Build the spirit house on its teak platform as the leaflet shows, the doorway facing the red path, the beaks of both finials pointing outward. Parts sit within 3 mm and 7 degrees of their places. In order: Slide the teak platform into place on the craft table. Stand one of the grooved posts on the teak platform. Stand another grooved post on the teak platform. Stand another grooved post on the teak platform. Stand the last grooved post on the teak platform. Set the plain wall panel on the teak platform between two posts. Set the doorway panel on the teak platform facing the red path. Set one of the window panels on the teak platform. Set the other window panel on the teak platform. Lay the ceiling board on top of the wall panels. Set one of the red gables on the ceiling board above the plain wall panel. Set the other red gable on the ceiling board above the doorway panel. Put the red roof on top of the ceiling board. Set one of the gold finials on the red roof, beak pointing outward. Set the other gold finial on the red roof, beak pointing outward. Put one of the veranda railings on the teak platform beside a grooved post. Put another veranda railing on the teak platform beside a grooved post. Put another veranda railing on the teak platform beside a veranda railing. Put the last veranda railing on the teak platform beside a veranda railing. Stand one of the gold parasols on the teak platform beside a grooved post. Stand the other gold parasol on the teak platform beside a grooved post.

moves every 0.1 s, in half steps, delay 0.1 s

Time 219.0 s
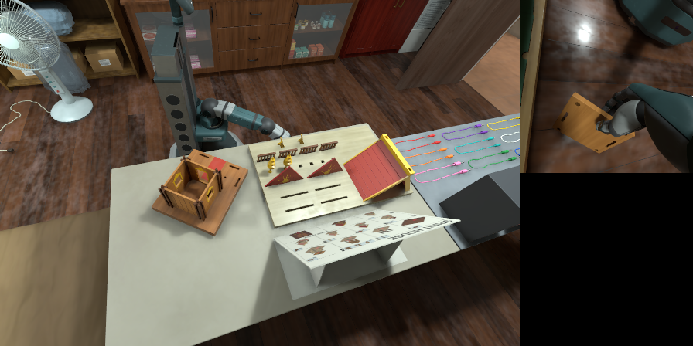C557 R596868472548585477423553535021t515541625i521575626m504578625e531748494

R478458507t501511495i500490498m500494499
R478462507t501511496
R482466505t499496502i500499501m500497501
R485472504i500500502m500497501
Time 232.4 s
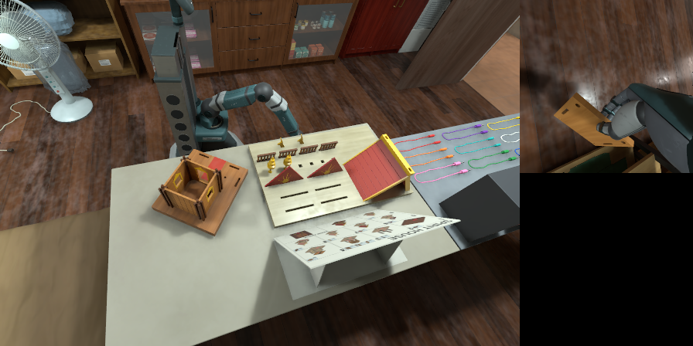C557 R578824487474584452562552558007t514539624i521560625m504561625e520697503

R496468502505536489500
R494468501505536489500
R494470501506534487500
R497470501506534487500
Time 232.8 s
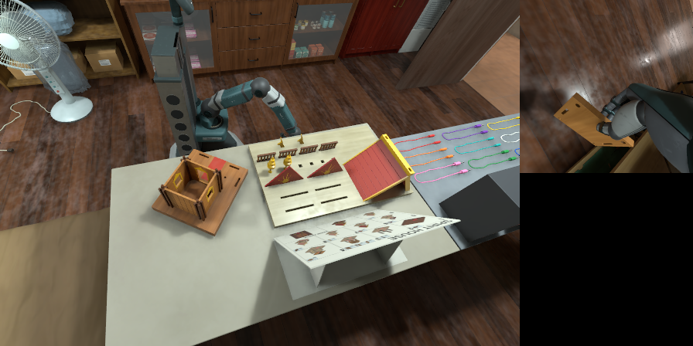C557 R577818488470588462578545543007t514539624i521560625m504561625e515691503

R498468499506534487500
R498468499507534486500
R501466498508534484500
R501466498508532484500
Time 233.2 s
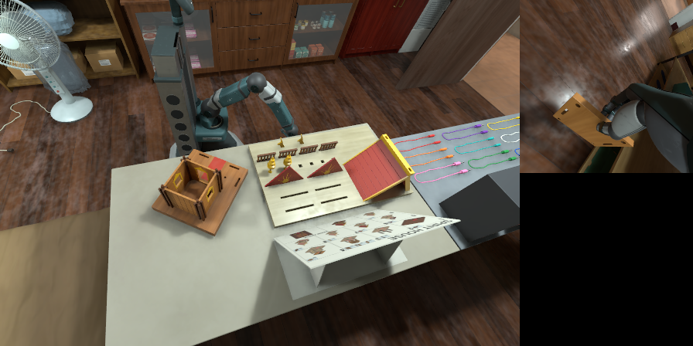C557 R577811489472593475591534523007t514539624i521560625m504561625e509685503

R502468497508532481500
R503468495509532479500
R503466495509530479500
R506466494509528479500
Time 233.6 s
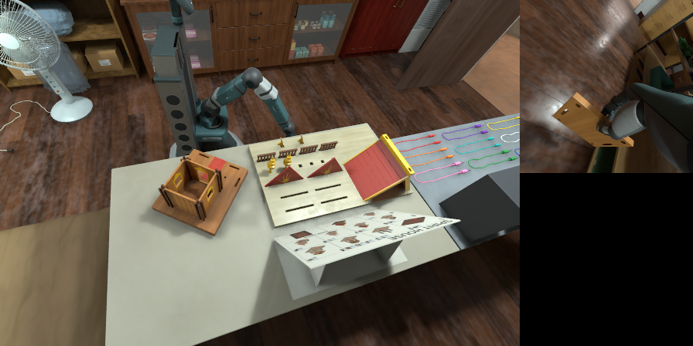C557 R578805488482597487598519501007t514539624i521560625m504561625e504679503

R509468494510528478500
R508468496512528479500
R505470496511524481500
R502482497506514487500
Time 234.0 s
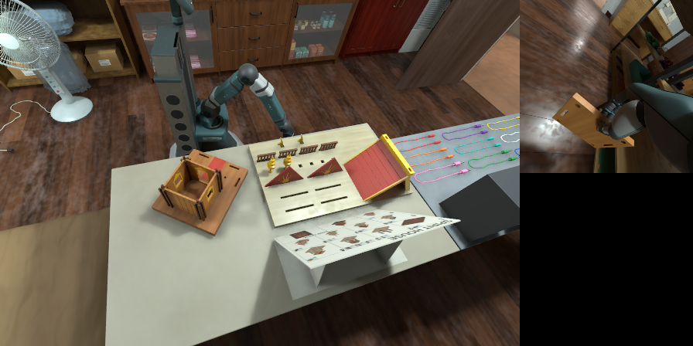C557 R580798488496600498598503481007t513539624i521560625m504561625e499675503

R501494498
hold
hold
hold
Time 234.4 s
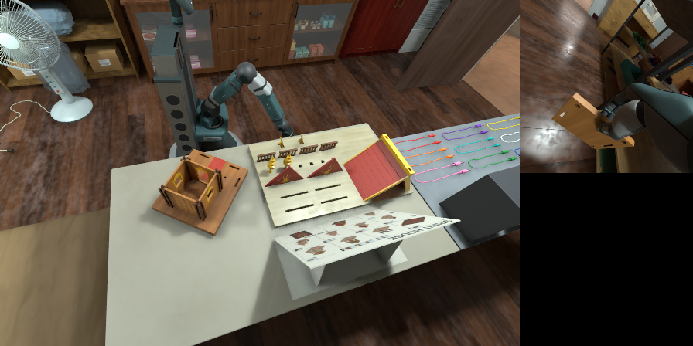C557 R581796488500600500597500477007t513539624i521560625m504561625e498675503

hold
R500496500
R500490500
R500482500e497484501
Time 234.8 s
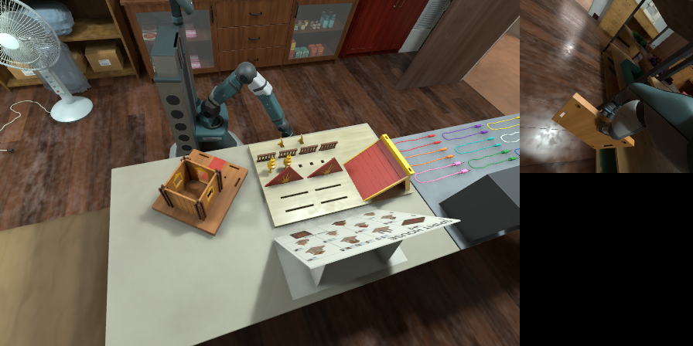C557 R581796488500600500597500477007t513539624i521560625m504561625e498674503

R498474499e500474500
R498466499e501466498
R500460500e500460500
R500452500e497456501
